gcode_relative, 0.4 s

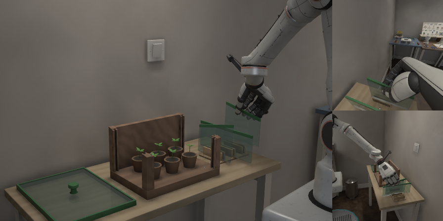R 616 -330 187, 55 -5 -83, -9 -100 0, 1, tips 22 54 176, 29 76 178, 6 77 178, -18 77 172, -39 77 155. Base. Camera -300 971 575, 70 -67 -24, -69 -72 0

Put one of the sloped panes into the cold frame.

G91 G1 X-0.2 Y0.0 Z55.4 A0.0 B0.0 C0.0 S0.0
